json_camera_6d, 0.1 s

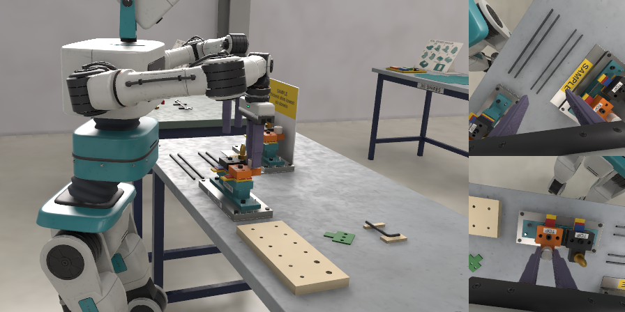R 51 14 1478, -4 96 28, -37 -27 89, 26. L -6 -95 1745, -5 96 28, 38 -24 89, 87. Base. Camera 546, 5 -96 -28
{"right": {"position": [0.051, 0.014, 1.478], "rotation": [-0.927, 0.065, -0.370, -0.373, -0.273, 0.887], "gripper": 0.026}, "left": {"position": [-0.006, -0.095, 1.745], "rotation": [-0.925, -0.146, 0.351, 0.377, -0.240, 0.894], "gripper": 0.087}, "base": [0.000, 0.000, 0.000]}

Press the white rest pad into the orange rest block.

{"right": {"position": [0.052, 0.012, 1.477], "rotation": [-0.927, 0.065, -0.370, -0.373, -0.274, 0.887], "gripper": 0.042}, "left": {"position": [-0.006, -0.095, 1.745], "rotation": [-0.925, -0.145, 0.351, 0.377, -0.241, 0.894], "gripper": 0.087}, "base": [0.000, 0.000, 0.000]}
